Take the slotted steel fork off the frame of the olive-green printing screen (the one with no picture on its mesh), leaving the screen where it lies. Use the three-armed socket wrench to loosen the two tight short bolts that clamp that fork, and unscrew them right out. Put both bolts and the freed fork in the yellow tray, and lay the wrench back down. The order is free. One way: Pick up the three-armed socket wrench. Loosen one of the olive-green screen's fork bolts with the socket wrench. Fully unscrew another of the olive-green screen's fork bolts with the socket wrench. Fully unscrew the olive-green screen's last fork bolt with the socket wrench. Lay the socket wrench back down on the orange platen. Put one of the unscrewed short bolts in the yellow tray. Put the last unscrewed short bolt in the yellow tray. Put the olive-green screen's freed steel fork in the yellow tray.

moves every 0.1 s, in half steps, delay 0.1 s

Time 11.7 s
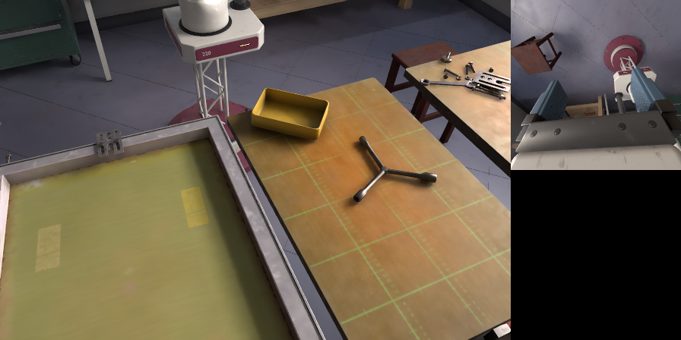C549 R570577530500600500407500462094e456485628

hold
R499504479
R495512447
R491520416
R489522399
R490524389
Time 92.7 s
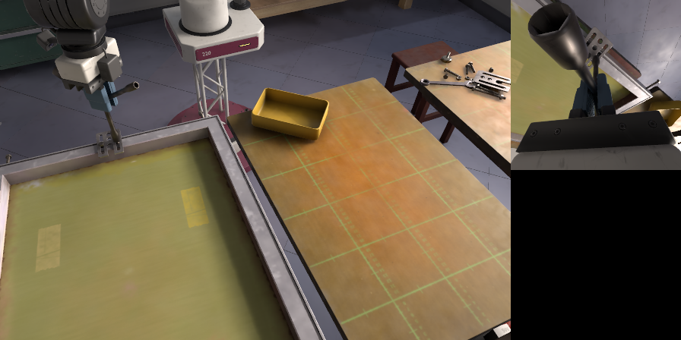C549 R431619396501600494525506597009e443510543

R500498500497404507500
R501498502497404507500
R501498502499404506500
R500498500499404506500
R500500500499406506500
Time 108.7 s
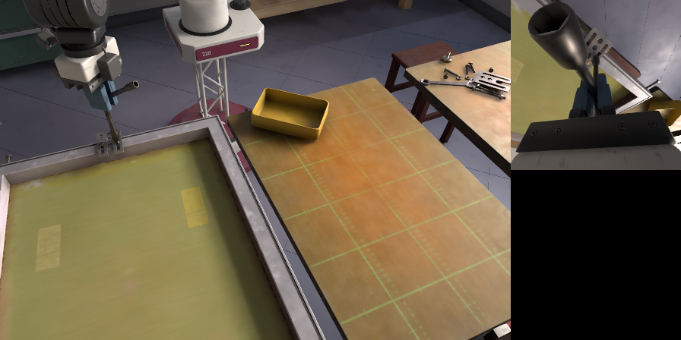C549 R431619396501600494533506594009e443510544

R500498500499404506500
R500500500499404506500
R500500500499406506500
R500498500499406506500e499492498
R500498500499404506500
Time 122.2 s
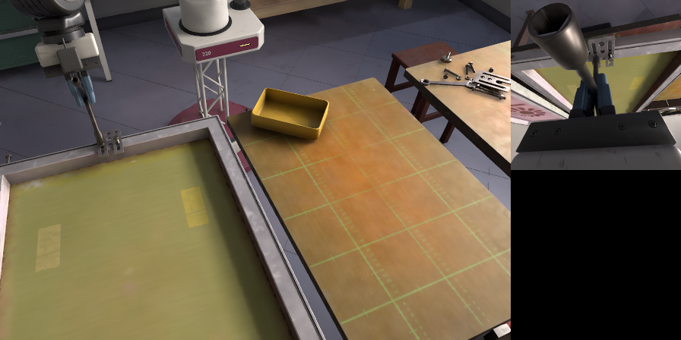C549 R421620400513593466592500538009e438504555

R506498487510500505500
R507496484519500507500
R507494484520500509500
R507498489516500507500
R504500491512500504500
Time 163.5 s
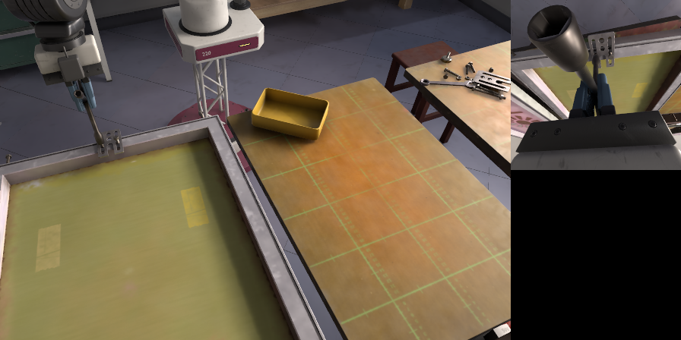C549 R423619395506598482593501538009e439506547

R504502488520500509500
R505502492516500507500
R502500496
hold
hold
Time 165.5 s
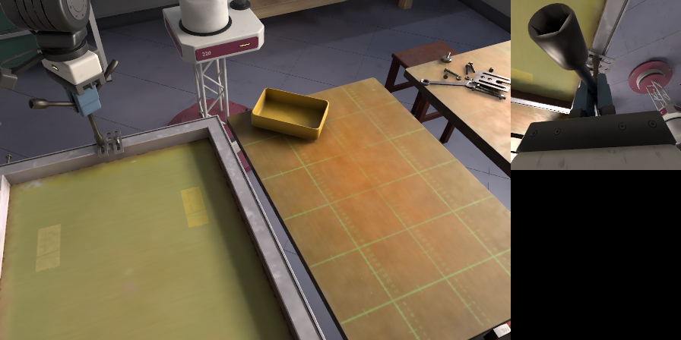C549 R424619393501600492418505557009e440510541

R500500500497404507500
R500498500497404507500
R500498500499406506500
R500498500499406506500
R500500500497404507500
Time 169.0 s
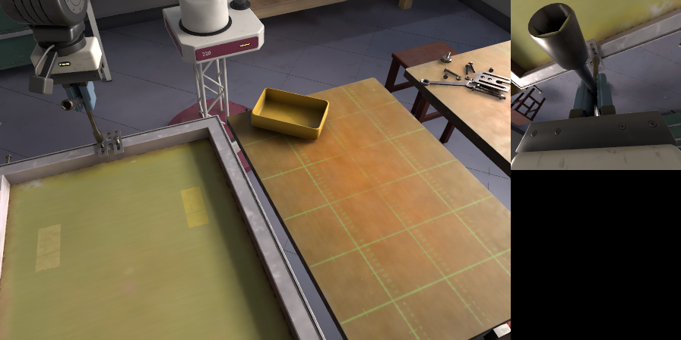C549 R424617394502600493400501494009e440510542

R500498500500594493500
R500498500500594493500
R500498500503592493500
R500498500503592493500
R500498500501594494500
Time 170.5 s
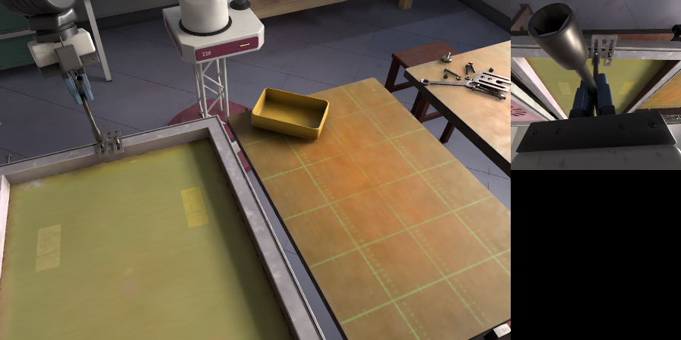C549 R421618399514595471587501549009e437505552

R500506507
R502504499
R501500494
R504498491504500502500
R506498487512500504500
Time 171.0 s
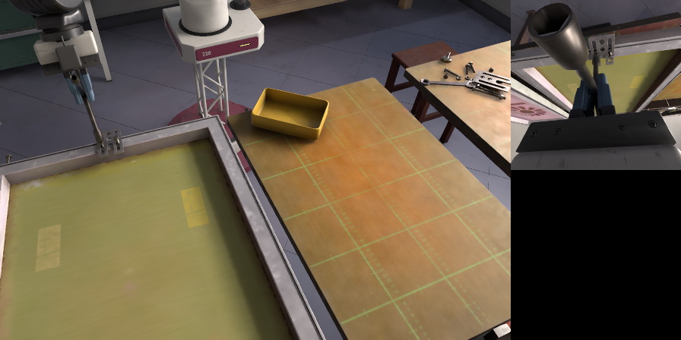C549 R421619399513593467592501538009e438503555

R507498484519500507500
R507498484520500509500
R507498484520500509500
R505500485519500507500
R504498488519500507500
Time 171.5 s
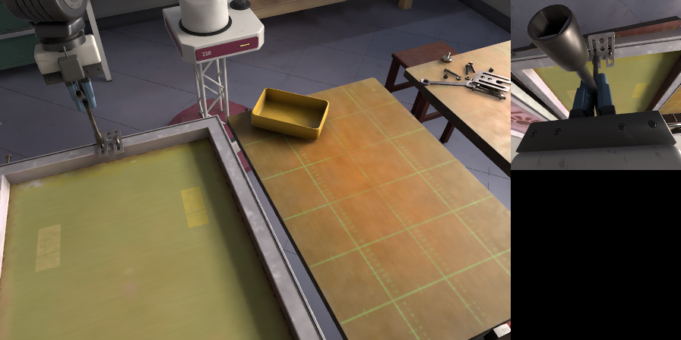C549 R423619395506598483593501538009e439507547

R504502488519500507500
R504502491514500508500
R502502496507500503500
hold
hold
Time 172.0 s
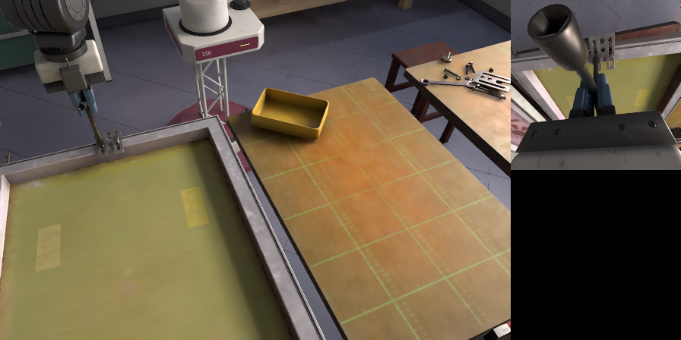C549 R424619393502600494593501538009e440511541

R500500500501478502500
R500500500499454503500
R501500502499434506500
R501498502499420506500
R500498500499410506500
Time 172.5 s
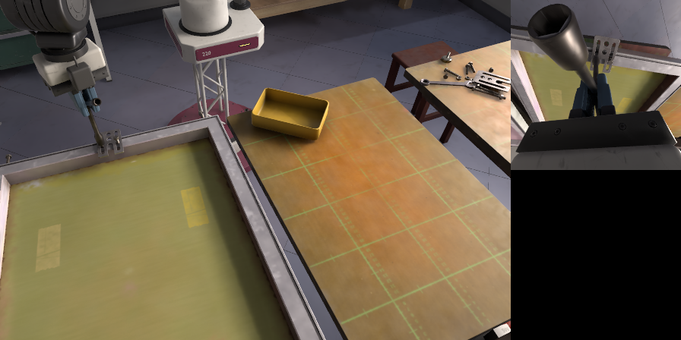C549 R424619393501600494572504569009e440511541

R500498500499406506500
R500498500499406506500
R500498500499406506500
R500498500497406507500
R500498500497404507500
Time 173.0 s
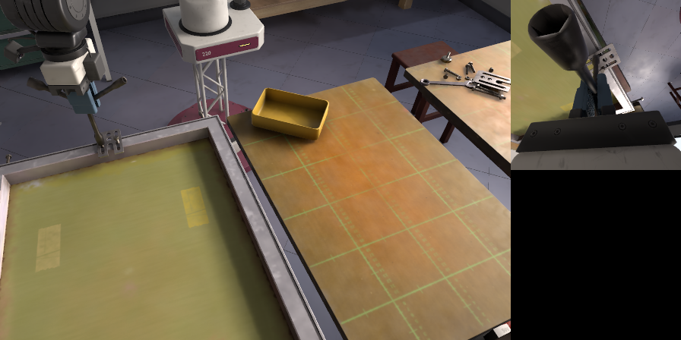C549 R424619393501600494493507600009e440511541

R500498500500404507500
R500500500500404507500
R500500500497406507500e499492498
R500500500497406507500
R500500500499404506500
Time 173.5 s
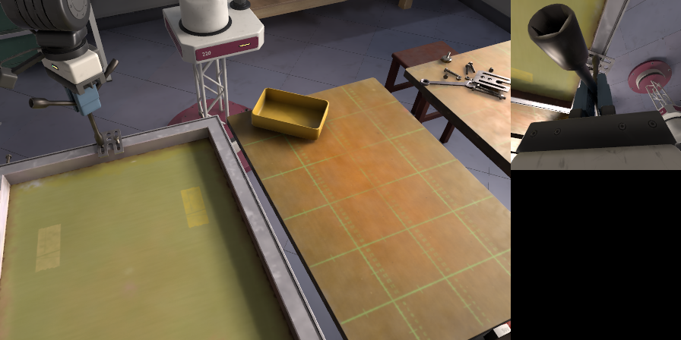C549 R424619393501600493418505557009e440510541

R500498500499404506500
R500498500499404506500
R500498500497404507500
R500498500497406507500
R500498500499406506500
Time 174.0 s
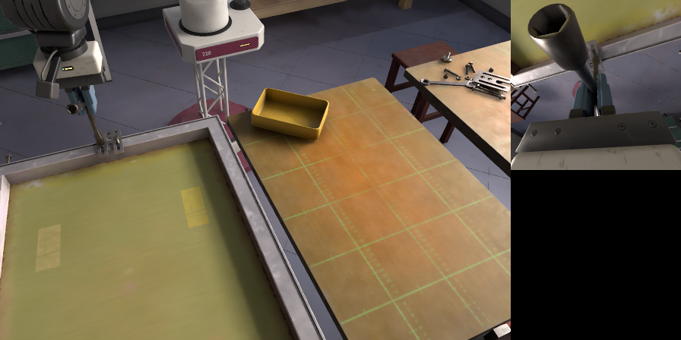C549 R424619393502600492404500471009e440510541

R500500500499404506500
R500500500497404507500
R500500500497404507500
R500498500499404506500
R500500500499406506500
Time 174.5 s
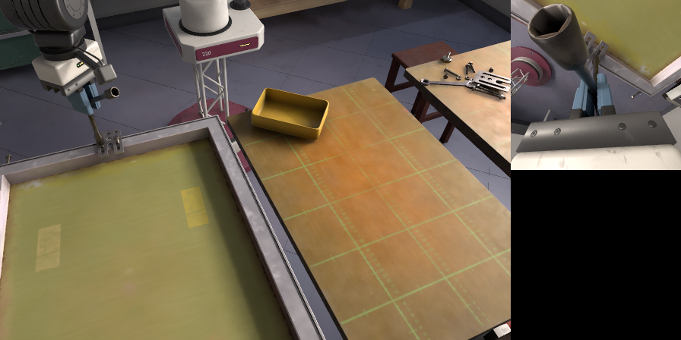C549 R424619393503600493463495407009e440510541

R500500500497406507500
R500500500497404507500
R500498500499404506500
R500498500499406506500
R502498499499414506500
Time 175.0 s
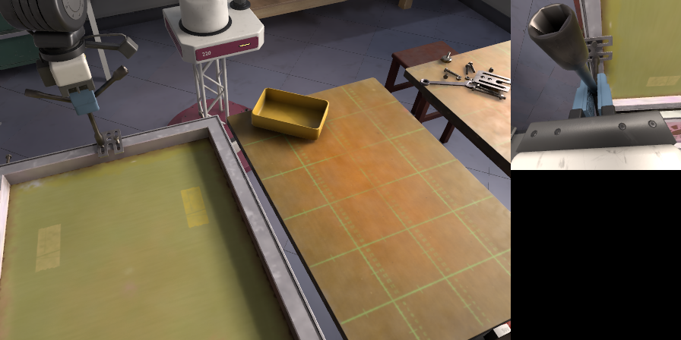C549 R423619393503600494549493413009e440510541

R502498499499428506500
R500492500499460503500
R499486503500492500500
R499486503501518497500
R500492500501536497500
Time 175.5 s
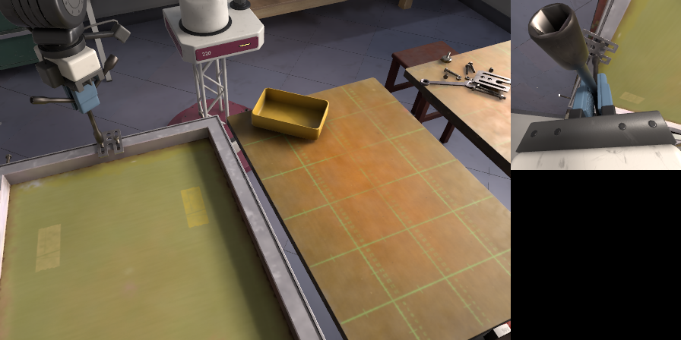C549 R424617394503600494579494439009e440510541

R500496500501556497500
R500498500502576496500
R500498500501588494500
R500500500501594494500
R500498500503596493500
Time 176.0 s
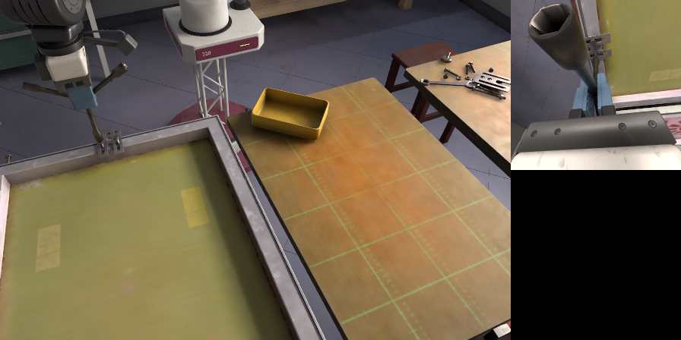C549 R424616393503600494526493404009e440510542

R500500500502596492500
R500498500500596493500
R501500502501596494500
R501500502503594493500
R500500500503592493500
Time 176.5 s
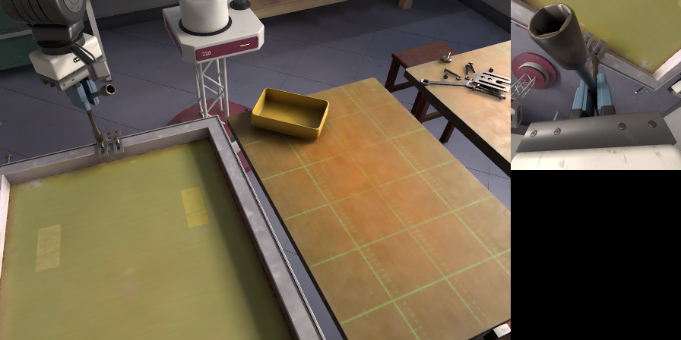C549 R424616394503600493440496420009e440510542

R499498498501592494500
R500498500501592494500
R500500500501594494500
R500500500503594493500
R500500500502592492500
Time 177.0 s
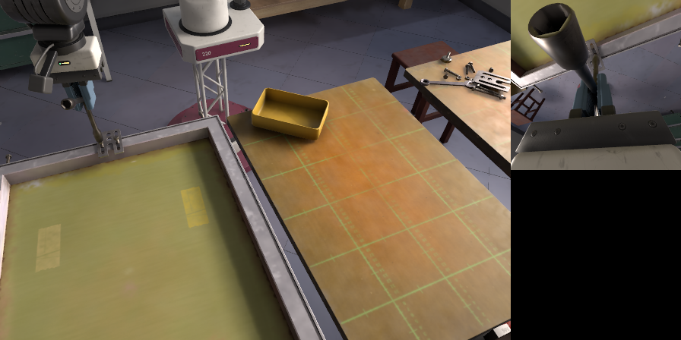C549 R424616394502600493400501494009e440510542

R500498500500592493500
R500498500501594494500
R500498500501594494500
R500500500501592494500
R500498500501592494500
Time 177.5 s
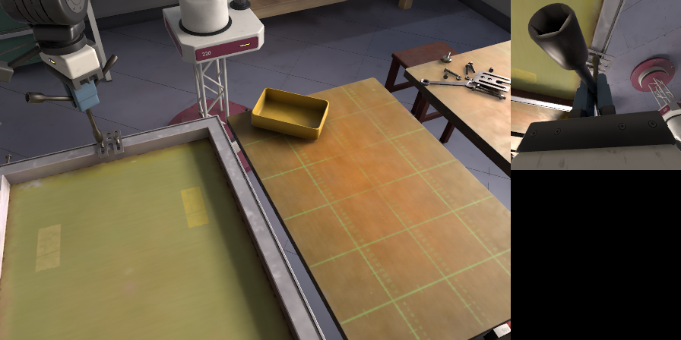C549 R424616394501600492432506573009e440510542

R500500500503594493500
R496500500503598486500e492494495
R489500502502604477500
R486500508499610472500
R487500513495610473500
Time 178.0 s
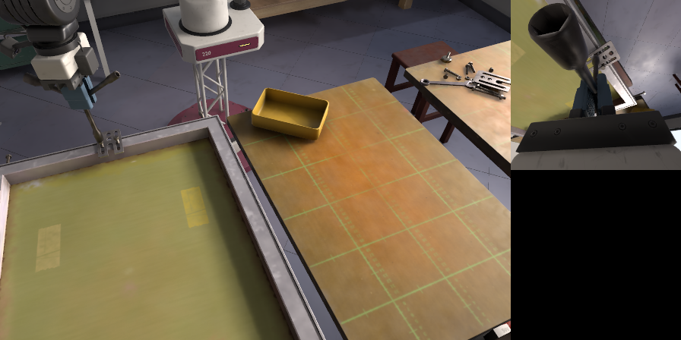C549 R422617394508599492518506598009e439509542

R490502518491604475500
R496506521489594479500
R499502522486580481500
R501504521483564484500
R501506513488538491500
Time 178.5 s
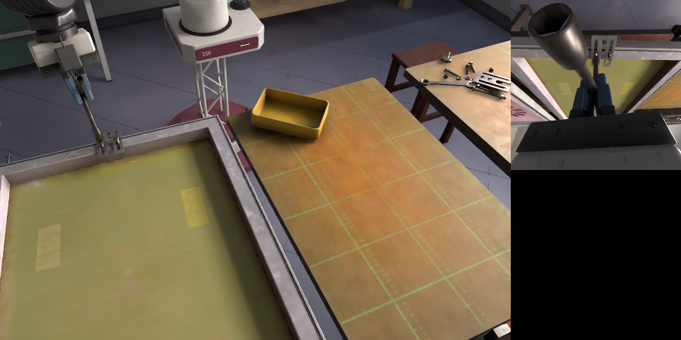C549 R421618399514595471587501549009e437504552

R501506506495514496500
R502504499
R501500494
R504500491507500503500
R506498487513500506500
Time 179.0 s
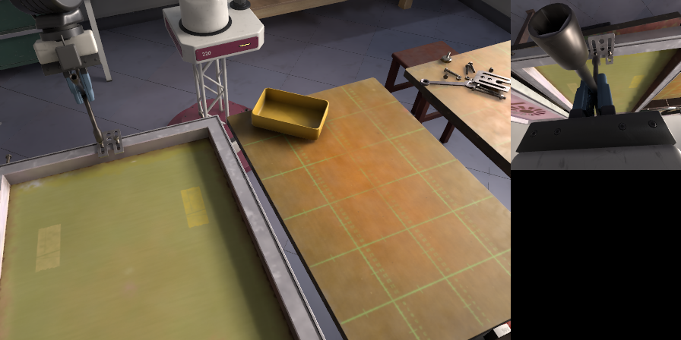C549 R421619399513593467592501538009e438502555

R507498484517500508500
R507496484519500507500
R507498484519500507500
R505500485519500507500
R504500488519500507500
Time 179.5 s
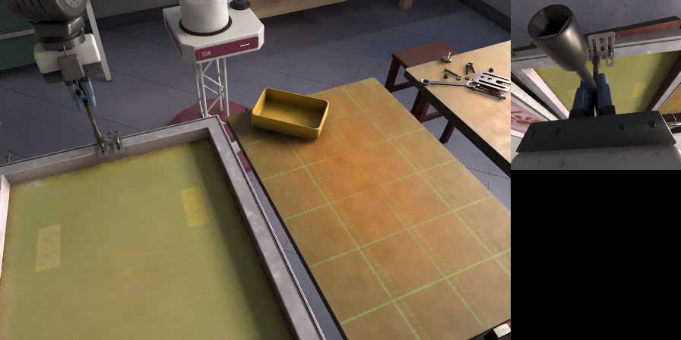C549 R423618396506598483593501538009e439506547

R504502488519500507500
R504500491516500507500
hold
hold
hold
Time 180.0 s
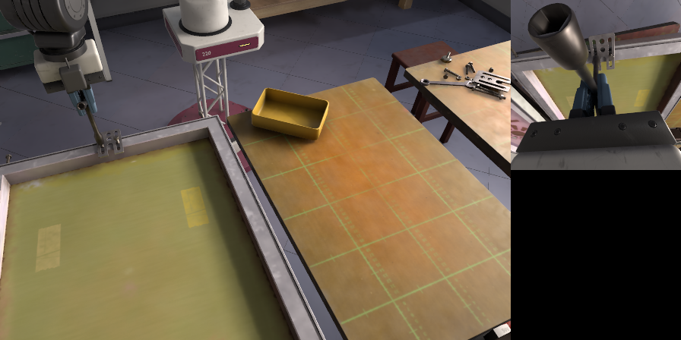C549 R424619393502600495593501538009e440510540

R501500502498478501500
R503500501499454503500
R502500499499434506500
R500498500499420506500
R500498500499412506500
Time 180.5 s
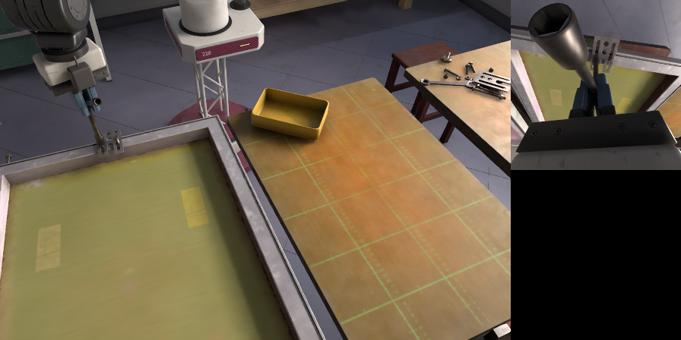C549 R424619393501600494572503570009e440510540

R500498500499408506500
R500498500499404506500
R500498500499404506500
R500500500499406506500
R500500500499406506500
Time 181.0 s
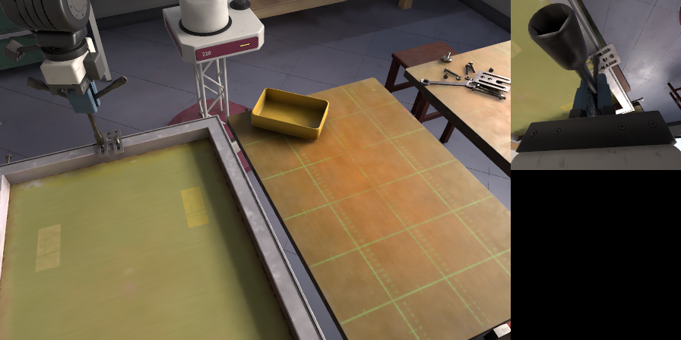C549 R424619393501600494493506600009e440510541

R500498500497404507500
R500498500497404507500
R500500500499404506500
R500500500499404506500
R500500500497406507500
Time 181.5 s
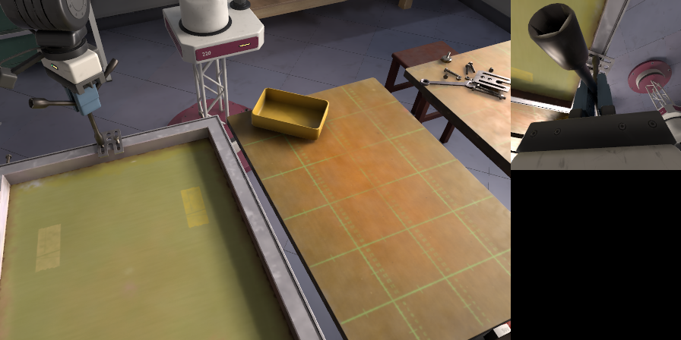C549 R424619393502600493417505556009e440510541

R500498500497406507500
R500498500499404506500
R500498500499404506500
R500498500497404507500
R500498500497404507500
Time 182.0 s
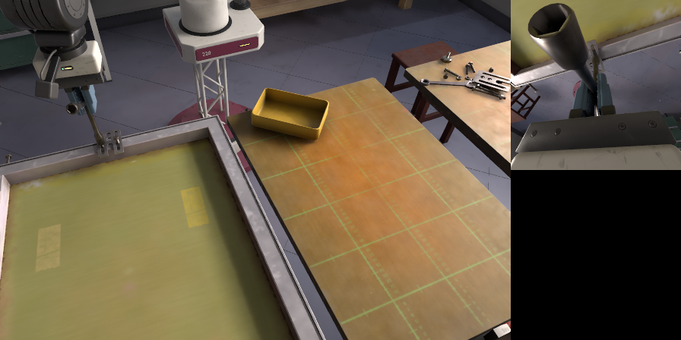C549 R424619393503600493404500471009e440510541

R500498500497406507500
R500500500497406507500
R500498500497404507500
R500498500500404507500
R500498500500404507500
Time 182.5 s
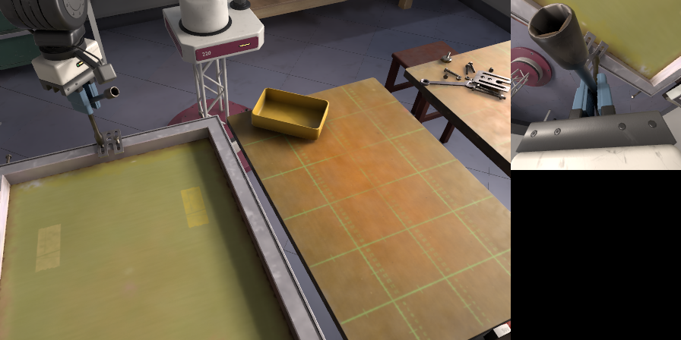C549 R424619393503600493455495411009e440510541

R500500500499404506500
R500500500497406507500
R500500500497406507500
R500498500499404506500
R500498500499414506500
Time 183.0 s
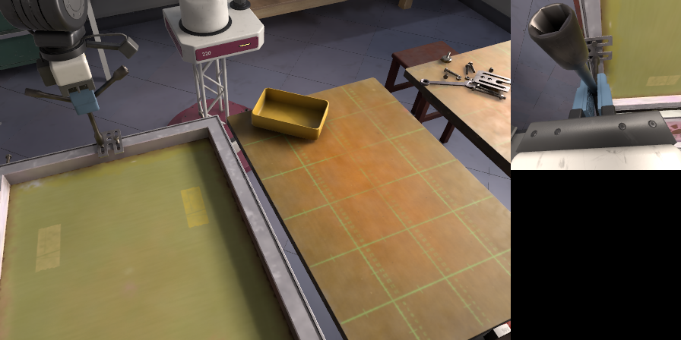C549 R424619393503600494549493413009e440511541

R500498500499430506500
R500492500499460503500
R500486500500492500500
R500486500499518498500
R500492500501536497500
